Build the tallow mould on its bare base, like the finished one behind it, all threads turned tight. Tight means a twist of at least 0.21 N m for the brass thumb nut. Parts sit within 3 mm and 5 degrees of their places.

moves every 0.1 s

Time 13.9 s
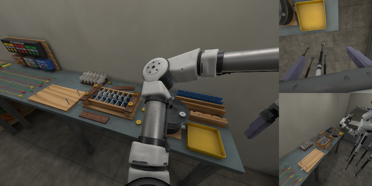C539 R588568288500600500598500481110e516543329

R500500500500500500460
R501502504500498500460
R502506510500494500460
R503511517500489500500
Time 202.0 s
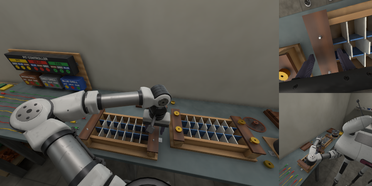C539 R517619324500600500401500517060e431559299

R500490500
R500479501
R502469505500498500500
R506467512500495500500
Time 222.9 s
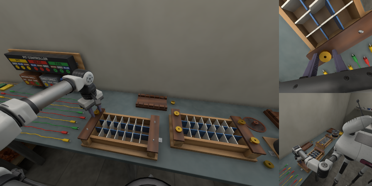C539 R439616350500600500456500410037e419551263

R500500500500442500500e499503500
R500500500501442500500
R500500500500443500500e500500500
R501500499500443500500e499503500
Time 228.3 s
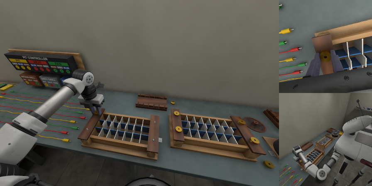C539 R439616350500600500599500483031e414573265

hold
hold
R501500500500496500500
R501500500500476500500
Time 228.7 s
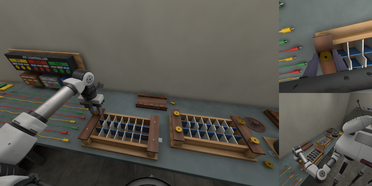C539 R439616350500600500599500488037e414572265

R500500500500455500500
R500500500500444500500
R500500500500442500500
R500500500500442500500
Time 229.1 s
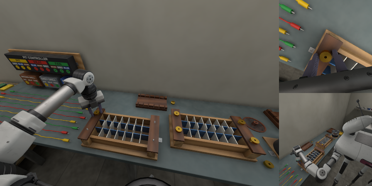C539 R439616350500600499584500554037e415570265

R500500500501442500500
R500500500501442500500
R500500500500442500500
R500500500500441500500
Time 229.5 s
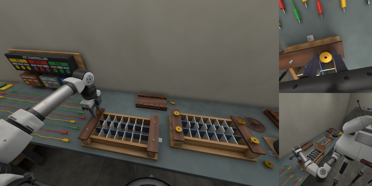C539 R439616350500600499507501600037e415567264

R500500500500441500500
R500500500500442500500
R500500500501442500500
R500500500501442500500
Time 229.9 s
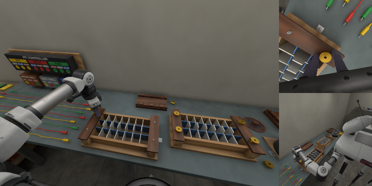C539 R439616350500600500430500572037e416563264

R500500500500442500500
R500500500500441500500
R500499500500441501500
R500500500500442500500
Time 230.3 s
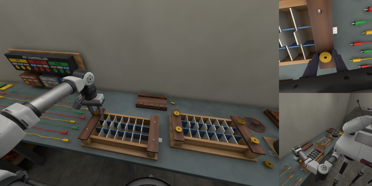C539 R439616350500600499400500496037e417557263

R500500500501442500500
R500500500501442500500
R500500500500442500500e504488501
R499500500500442500500
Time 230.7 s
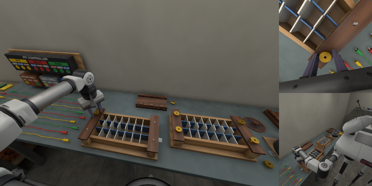C539 R439616350500600500436500423037e418552263

R500500500500441500500e501497500
R500499500500441501500e499502500
R500500500500442500500
R500500500500442500500e499503500
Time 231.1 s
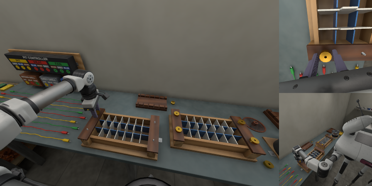C539 R439616350500600499514499401037e419551263

R500500500500445500500e499504500
R500500500500465500500
R500500500500486500500
hold
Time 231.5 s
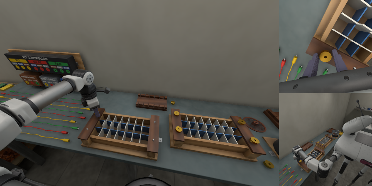C539 R439616350501600500554499416037e418551263

hold
R500500500500501500463
hold
hold
hold
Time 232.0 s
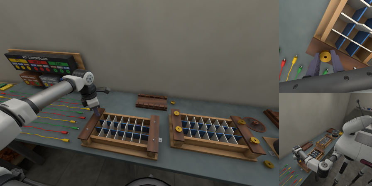C539 R439616350501600500553499415028e418551263

R500500500500504500500
R500500500500523500500
R500500500500544500500
R500500500500556500500
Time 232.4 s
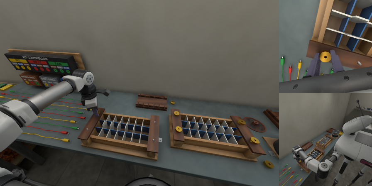C539 R439616350500600500524499403027e418553263

R500500500500558500500
R500500500500558500500
R500500500500558500500
R500500500500559500500
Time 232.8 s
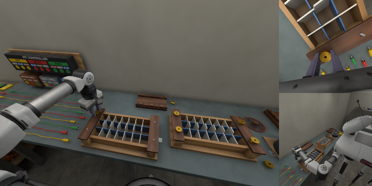C539 R439616350500600500454500411027e416558263

R500500500500559500500e497515502
R500500500500558500500
R500500500499558500500
R500500500499559500500
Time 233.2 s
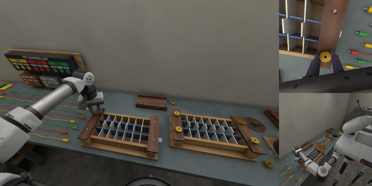C539 R439616350500600500401500485027e415564264

R500500500499559500500
R500500500499558500500
R500501500499558500500
R500500500500558500500
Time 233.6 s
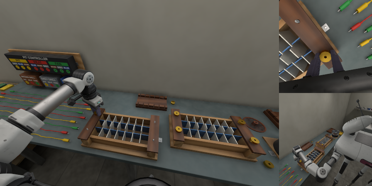C539 R439616350500600500423500564027e415567264

R500500500500559500500
R500500500499559500500
R499500500499558500500
R499500500499558500500
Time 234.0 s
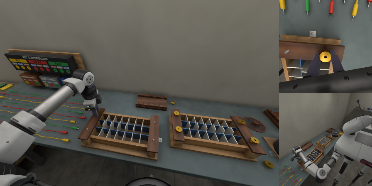C539 R439616350500600500496500600027e415570265

R499500500499558500500
R499500500499559500500
R499501500499559500500e501493501
R499501500499558500500
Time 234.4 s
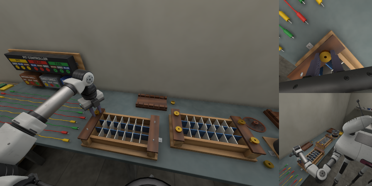C539 R439616350500600500572500570027e414571265

R499501500499558500500
R499501500499558500500
R499500500499555500500
R499500500499535500500
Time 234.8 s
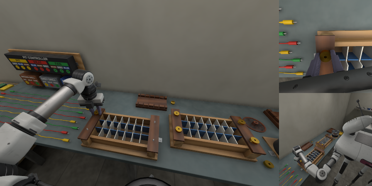C539 R439616350501600500600499505027e414572265

R500500500500514500500
hold
hold
R499500500500500501510
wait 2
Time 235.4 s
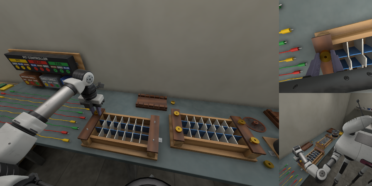C539 R439616350500600500598500483027e414572265

R500500500500499500500
hold
hold
R500500500500497500500
